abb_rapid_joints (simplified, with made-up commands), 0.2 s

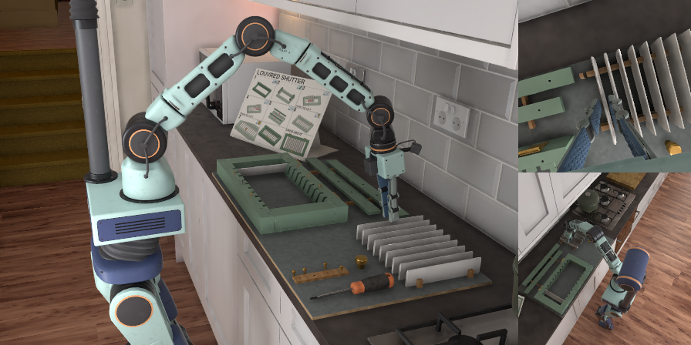R joints 12 43 -9 84 13 44 -26, 630 -179 79, 20 -1 -98, -1 -100 1, 19. Torso joints 423. Base. Camera -135 -1335 712, 30 88 -36, 95 -32 1
MoveAbsJ [11.9,42.6,-9.0,83.7,13.2,43.5,-26.3], v10, fine, tool0;
g_MoveTo 19.0;
Set_torso [422.7];
Set_base [0.0,0.0,0.0];

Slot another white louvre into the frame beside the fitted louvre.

MoveAbsJ [12.6,43.3,-8.2,84.2,13.9,42.1,-27.1], v60, fine, tool0;
Set_base [0.0,-0.1,0.0];
